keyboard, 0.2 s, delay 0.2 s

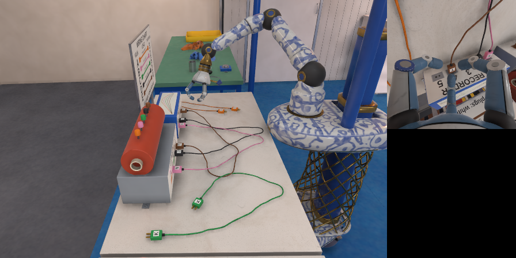R -7 559 1240, -27 89 -36, -54 -45 -71, 31, tips 0 -27 133, 19 11 133, -19 11 133. Base. Camera 1500, -2 50 86, 100 4 0

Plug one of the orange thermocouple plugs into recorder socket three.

> d7 w4 q7 x15 thumb 0 2 0 index -3 -1 0 middle 3 -2 0
